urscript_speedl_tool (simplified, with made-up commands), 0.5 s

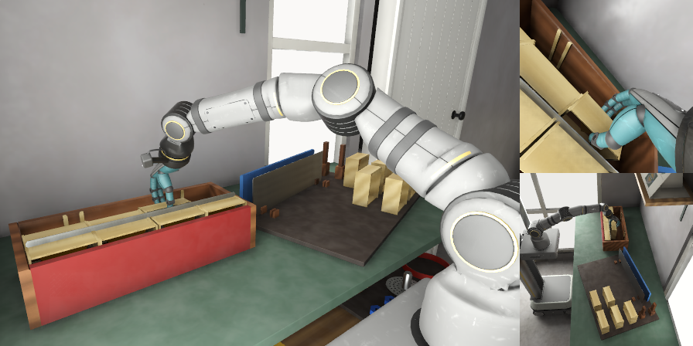R -207 304 723, 8 100 -6, -62 10 78, 38, tips 13 14 104, 20 64 105, 5 64 105. Base. Camera 428, 1 30 95, 100 -2 0

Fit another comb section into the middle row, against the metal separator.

speedl(in_tool([-0.001, 0.002, -0.005, 0.12, 0.00, 0.00]), a=5)
rq_move(118)
set_thumb([-0.001, -0.015, 0.001])
set_index([0.001, 0.011, 0.001])
set_middle([0.000, 0.011, 0.002])
set_base([0.000, 0.000, 0.000])
